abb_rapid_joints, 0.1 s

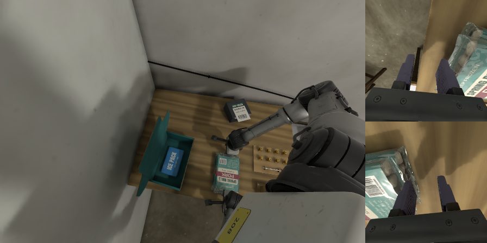R joints -5 64 -65 105 25 -45 29, 155 -381 38, 0 0 -100, 53 -85 0, 39. L joints -15 -8 -74 77 -17 -81 108, 16 -156 37, 0 1 -100, 52 -85 0, 40. Torso joints 611. Base. Head -49 66. Camera 199 -45 917, 27 -31 -91, -75 -66 0
T_ROB_R: MoveAbsJ [-4.5,64.2,-65.1,105.4,25.2,-45.4,28.8], vmax, fine, tool0;
T_ROB_R: g_MoveTo 39.4;
T_ROB_L: MoveAbsJ [-15.5,-7.9,-74.0,76.9,-17.3,-81.0,107.9], vmax, fine, tool0;
T_ROB_L: g_MoveTo 40.1;
Set_torso [610.6];
Set_base [0.0,0.0,0.0];
Set_head [-48.7,66.0];

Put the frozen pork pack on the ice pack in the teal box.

T_ROB_R: MoveAbsJ [-4.8,63.9,-65.1,105.7,24.7,-45.7,29.2], vmax, fine, tool0;
T_ROB_R: g_MoveTo 39.7;
T_ROB_L: MoveAbsJ [-15.2,-8.5,-73.9,76.4,-17.3,-80.9,107.7], vmax, fine, tool0;
T_ROB_L: g_MoveTo 40.4;
Set_base [-0.1,0.1,0.0];
